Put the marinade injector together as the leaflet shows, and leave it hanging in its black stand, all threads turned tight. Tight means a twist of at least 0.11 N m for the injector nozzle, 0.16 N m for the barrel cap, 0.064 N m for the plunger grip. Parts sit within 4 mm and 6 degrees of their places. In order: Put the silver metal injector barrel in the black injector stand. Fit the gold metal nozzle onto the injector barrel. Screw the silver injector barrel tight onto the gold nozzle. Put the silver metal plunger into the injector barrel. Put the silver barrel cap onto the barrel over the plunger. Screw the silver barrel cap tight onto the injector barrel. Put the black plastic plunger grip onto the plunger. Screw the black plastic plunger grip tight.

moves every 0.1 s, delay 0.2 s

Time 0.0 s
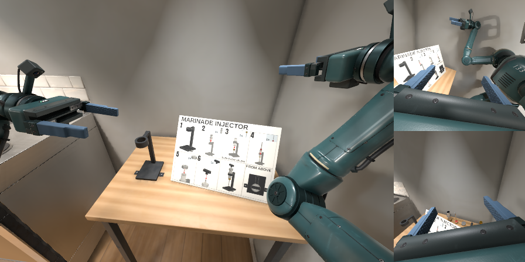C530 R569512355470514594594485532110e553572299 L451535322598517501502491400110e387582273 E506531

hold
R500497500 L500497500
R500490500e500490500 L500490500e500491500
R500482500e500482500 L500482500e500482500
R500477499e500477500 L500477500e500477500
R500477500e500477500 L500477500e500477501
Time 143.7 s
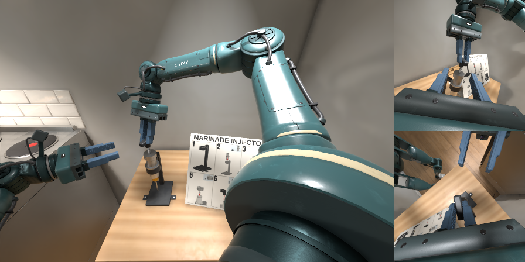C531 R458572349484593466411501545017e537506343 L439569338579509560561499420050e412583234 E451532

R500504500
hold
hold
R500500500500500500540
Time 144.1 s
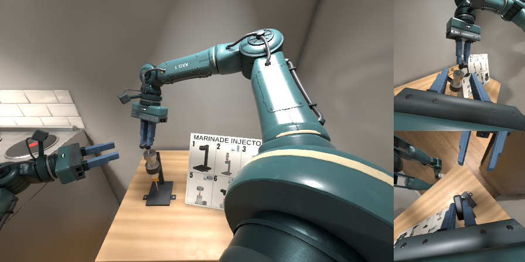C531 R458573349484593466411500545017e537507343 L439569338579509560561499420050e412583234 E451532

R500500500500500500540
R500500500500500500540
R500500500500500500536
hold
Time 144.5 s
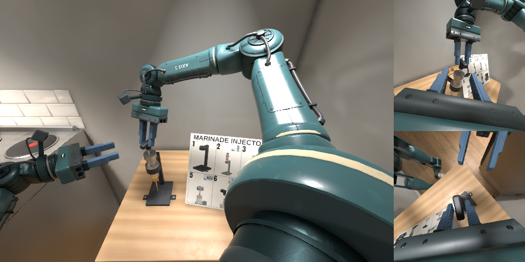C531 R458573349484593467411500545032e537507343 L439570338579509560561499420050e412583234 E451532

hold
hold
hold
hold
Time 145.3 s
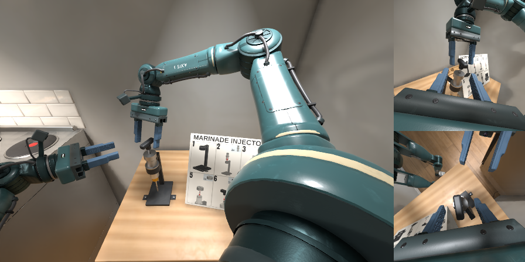C531 R459573349489595469406500534068e535506343 L439570338579509560561499420050e412583234 E451532

R501501502517461499500
R501500502517459502500
R501500502513459503500
R501500501508458503500
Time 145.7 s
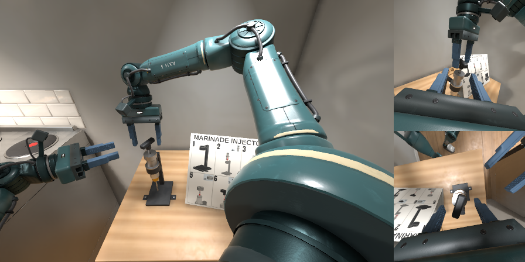C531 R459574350501599488401499485068e530503341 L439570338579509560561499420050e412583234 E451532

R500500501503459502500
R500500500501462501500
R500500500500467500500
R500500500500473500500
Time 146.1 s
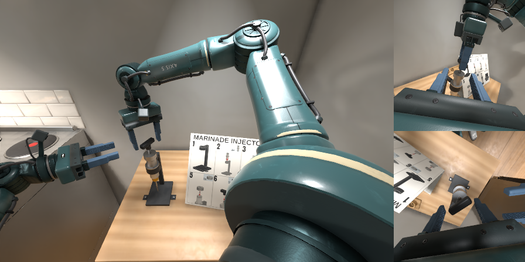C531 R459574350500600500428500431068e532503341 L439569338579509560561499420050e412583234 E451532

R500500500499482500500
hold
R500500500500499500500
hold
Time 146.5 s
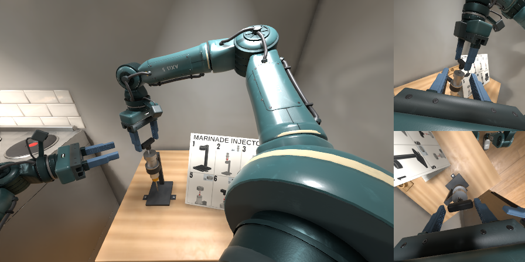C531 R459574350500600500456500410068e533505342 L439569338579509560561499420050e412583234 E451532

hold
R500501499
R500501498500500500460
R500501498500500500460
R500500499500500500460
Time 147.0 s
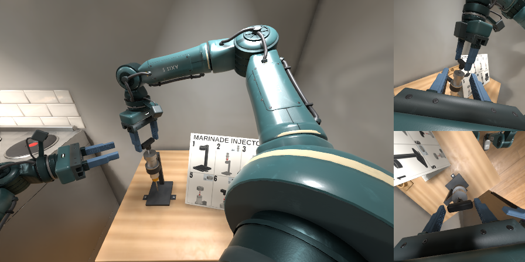C531 R459574350500600500455500411067e533505342 L439570338579509560561499420050e412583234 E451532

R500500500500500500460
R500500500500500500490
R500500500500500500490
R500500500500500500490
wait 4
R500502500500506500500
R500503500500514500500
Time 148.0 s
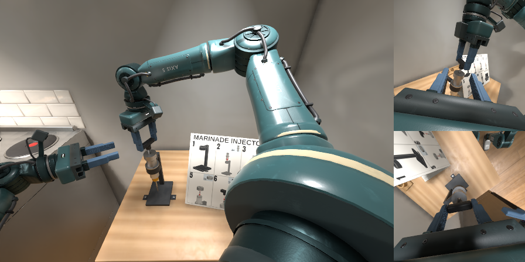C531 R459574350500600500455500410055e533505342 L439570338579509560561499420050e412583234 E451532

R500504500500530500500e499499499
R500504500500545500500
R500504501500552500500
R500504501500553500500e499498499
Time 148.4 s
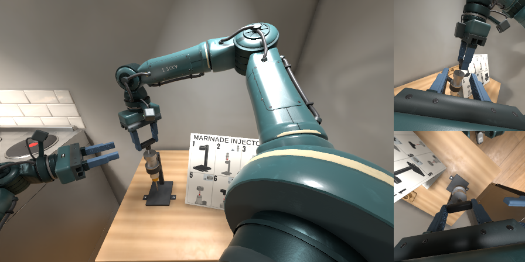C531 R459574350500600500423500436055e532503341 L439569338579509560561499420050e412583234 E451532

R500504500501553499500e499500500
R500504500501553499500e500501501
R501504500501554500500e500501500
R501504501500554500500e501502501
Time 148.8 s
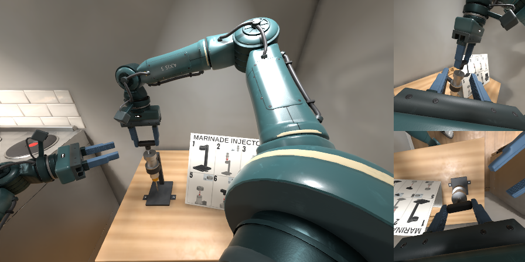C531 R459574350500600500400500499055e531502341 L439569338579509560561500420050e412583234 E451532

R501504501500554499500e499501501
R500504500500553499500e498499499
R501504500501553499500e499501500
R501504500500554499500e499501501
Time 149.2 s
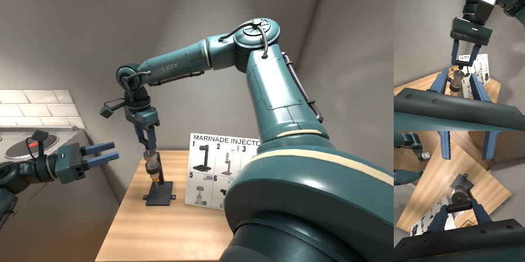C531 R459574350499600500429500571055e532503341 L439569338579509560561500420050e412583234 E451532

R501504500500554499500e499502502
R501504500500553499500e498499499
R501504500500553499500e499502501
R501504500500554499500e498501500
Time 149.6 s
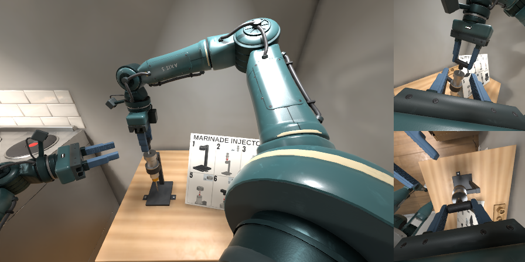C531 R459574350499600500500500600055e532503341 L439569338579509560561500420050e412583234 E451532

R501504500500553499500e499503502
R501504500499553499500e498500500
R501504500499554499500e498500500
R501504499500554499500e499501501
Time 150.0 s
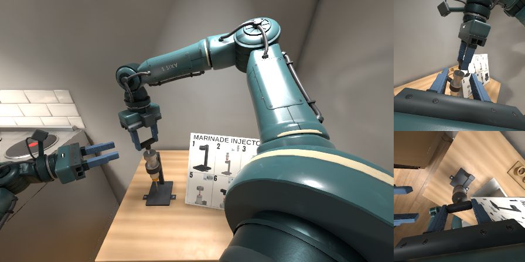C531 R459574350499600501571500571055e532503341 L439569338579509560561500420050e412583234 E451532

R501504499500553499500e499503502
R500504500499553499500e499503501
R500504500499554500500e498500500
R500504499499554500500e500501501
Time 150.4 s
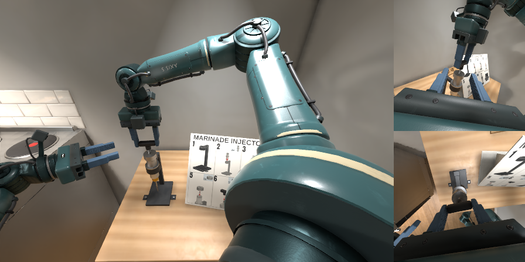C531 R459574350500600501599500490055e532502341 L439569338579509560561499420050e412583234 E451532

R501504499500554500500e499499500
R500504500499553500500e497495496
R500504500499553500500e496491494
R500504500500550500513e496491493
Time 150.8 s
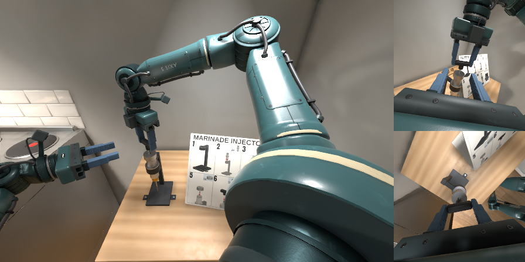C531 R459574350500600501570501428055e532502340 L439569338579509560561500420050e412583234 E451532

R500504500500532500500
hold
hold
R500500499500496500500
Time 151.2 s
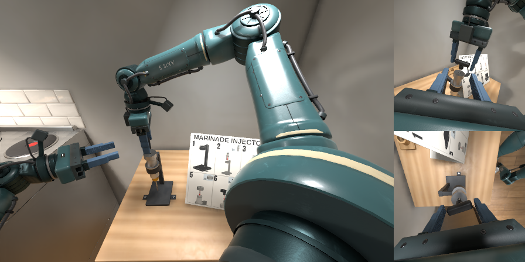C531 R459575350500600500519500402068e530498337 L439569338579509560561499420050e412583234 E451532

R500500500499478500500
R500499500499459500500
R500499500500449501500e506511508
R500499500500448501500
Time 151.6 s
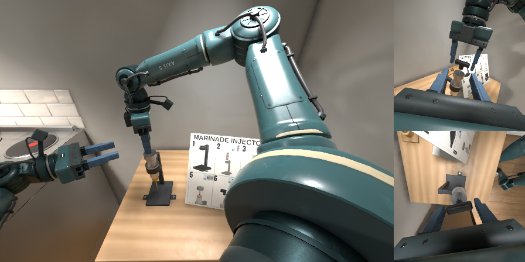C531 R459575350500600500541500409068e530499338 L439569338579509560561500420050e412583234 E451532

R500499500499448500500
R500499500500447500500e503511507
R500500500500447500500
R500499500499448500500
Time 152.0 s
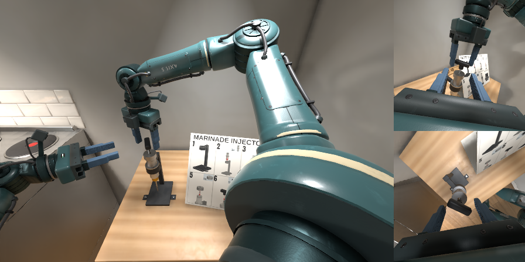C531 R459574350500600500596500473068e532504342 L439569338579509560561499420050e412583234 E451532

R500499500499448500500e502510505
R500500500500447501500
R500501500500447501500
R500500500500447500500e501508504
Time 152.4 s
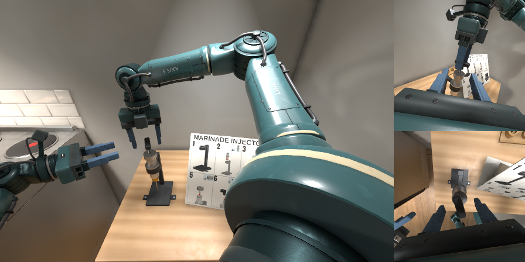C531 R459574350500600500592500540068e533507344 L439569338579509560561499420050e412583234 E451532

R500500500500448500500
R500500500499448500500
R500500500499447500500e501508504
R500500500499447500500e500502501
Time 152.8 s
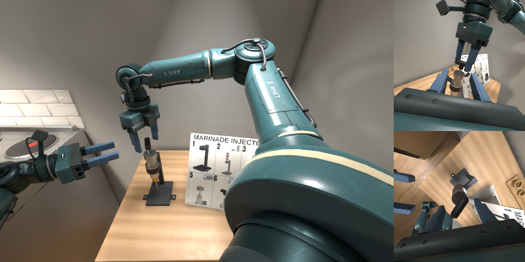C531 R459574350500600500537500593068e534511345 L439569338579509560561499420050e412583234 E451532

R500501500499448500500
R499500500500448501500
R500500500500447501500
R500500500499447500493e500498499
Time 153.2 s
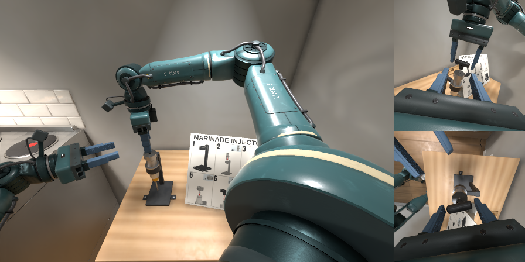C531 R459574350500600500451500587068e534512346 L439569338579509560561499420050e412583234 E451532

R500500500499448500500
R500499500500448500481
R500500500500447500500e500499500
R500500500499451500500
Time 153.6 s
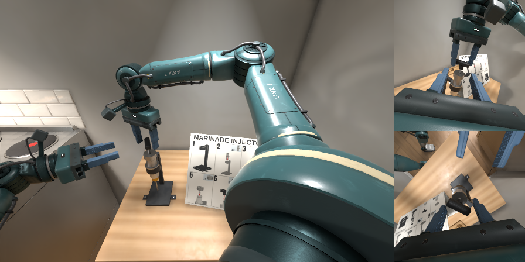C531 R459574350500600500404500528052e534513346 L439569338579509560561499420050e412583234 E451532

R500500500499469500500
hold
R500500500
R500500500500500500460
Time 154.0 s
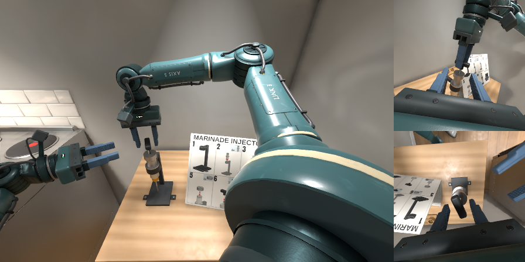C531 R459574350500600500402500481047e534513346 L439570338579509560561499420050e412583234 E451532

R500500500500500500460
R500500500500500500460
R500500500500500500462
hold
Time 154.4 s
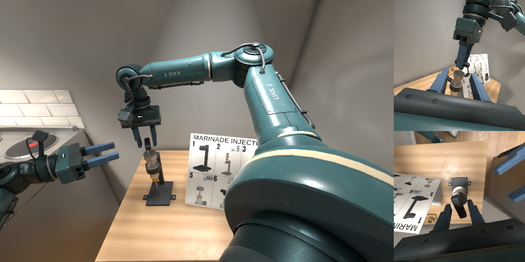C531 R459574350500600500402500480033e534513346 L439570338579509560561499420050e412583234 E451532

hold
hold
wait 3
R500502500500506500500
R500503500500515500500
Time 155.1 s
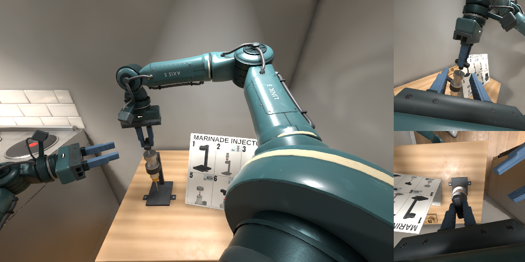C531 R459574350500600500402500480017e534513346 L439570338579509560561499420050e412583234 E451532

R500504500501532500500
R500504500501547500500
R500504500500555500500e499495497
R500504500500557500500e499495497
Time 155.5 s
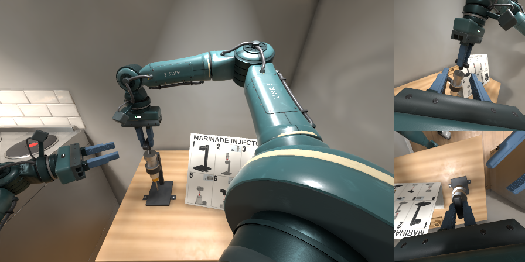C531 R459575350500600500400500505017e534511346 L439570338579509560561500420050e412583234 E451532

R500504500501557499500e498493496
R500504500501556499500e497492496
R501504501500557499500
R501504501500557499500
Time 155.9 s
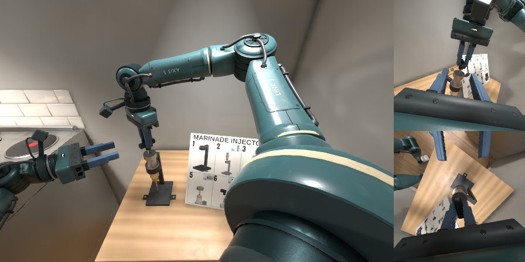C531 R459574350500600500435500576017e533508344 L439569338579509560561500420050e412583234 E451532

R501504500500557499500
R501504500501557499500e496491495
R501504500500557499500e498499499
R501504500500557499500e498500500
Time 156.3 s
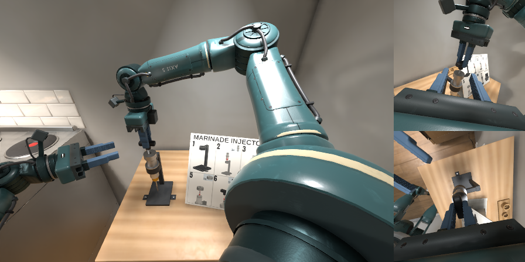C531 R459574350499600500524500597017e532503341 L439569338579509560561500420050e412583234 E451532

R501504500500557499500e498500500
R501504500500557499500e498500500
R501504500499557499500e498502501
R501504500499557499500e498501500
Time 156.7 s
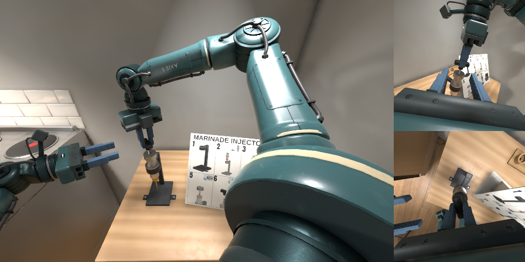C531 R459574350499600501588501548017e532502341 L439569338579509560561500420050e412583234 E451532

R501504500499557499500e498502501
R500504500500557499500e498501501
R500504500499557499500e499502502
R501504500499557499500e499502501
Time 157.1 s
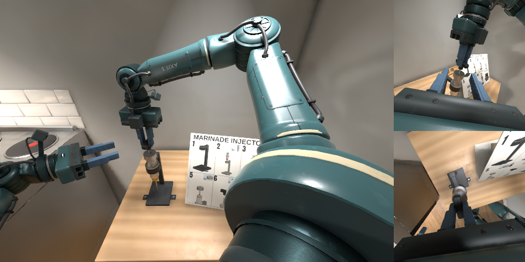C531 R459574350499600501597501476017e532502341 L439569338579509560561499420050e412583234 E451532

R501504500500556499500e498497498
R500504499500553499540e496493495
R500504500500534500540e497494496
R501504500499513500540
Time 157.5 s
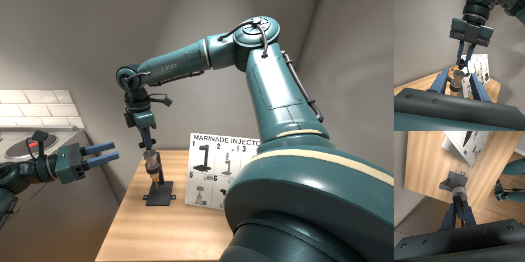C531 R459575350500600501539501408017e531501340 L439569338579509560561500420050e412583234 E451532

R501503500499502500540
R500500500500500500533
hold
hold
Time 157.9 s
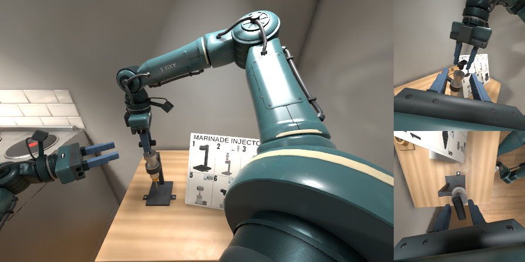C531 R459576350500600500520500402049e531500339 L439569338579509560561499420050e412583234 E451532

hold
R500500500500496500500
R500500500500478500500
R500499500499459500500
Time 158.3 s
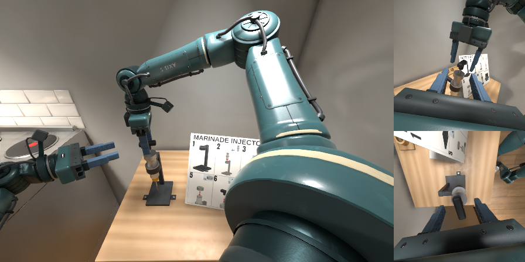C531 R459576350500600500520500402069e531500339 L439569338579509560561499420050e412583234 E451532

R500499500499450500500e504512507
R500499500500448500500
R500500500500447500500
R500499500499447501500e503510506
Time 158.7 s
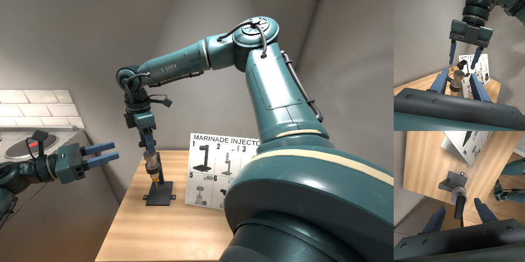C531 R459575350500600500565500424069e532503341 L439569338579509560561499420050e412583234 E451532

R500499500499448500500
R500499500500447500500e502509505
R500500500500447500500
R500500500499448501500
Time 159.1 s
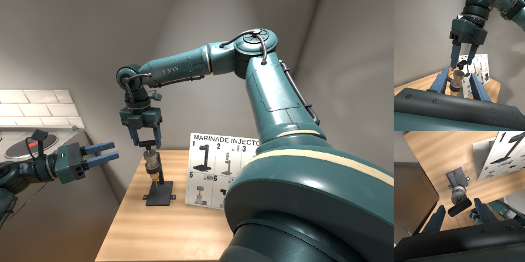C531 R459574350500600500600500502069e533508344 L439569338579509560561500420050e412583234 E451532

R500500500499448501500e502510505
R500500500500447500500
R500501500500447500500
R500500500500448500500
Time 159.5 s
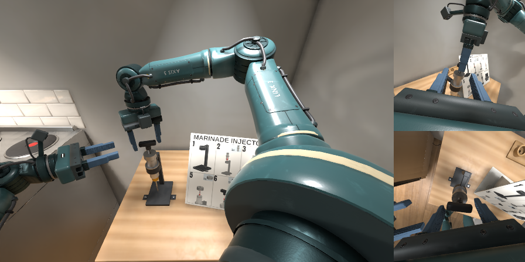C531 R459575350500600500569500572069e534512346 L439569338579509560561499420050e412583234 E451532

R500500500499448500500
R500500500499447500500
R500500500499447501500
R500500500499448501500e501496498
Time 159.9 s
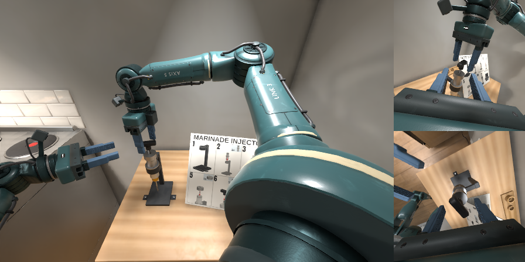C531 R459575350500600500508500600069e534513346 L439569338579509560561499420050e412583234 E451532

R500500500500448500500
R500499500500447500500
R500500500499447500500
R500501500499447500500e500499500
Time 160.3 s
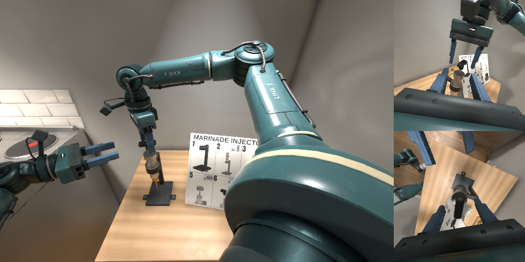C531 R459574350500600500428500570069e534512346 L439569338579509560561499420050e412583234 E451532

R500500500500447501500
R500499499500451501500
R500500500500470500500
R500500501500489500500
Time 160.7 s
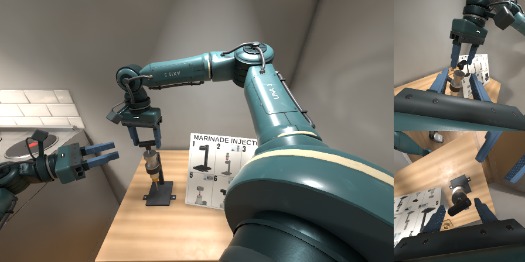C531 R459575350500600500400500498069e534513346 L439569338579509560561500420050e412583234 E451532

hold
R500500500500500500460
R500500500500500500460
R500500500500500500460
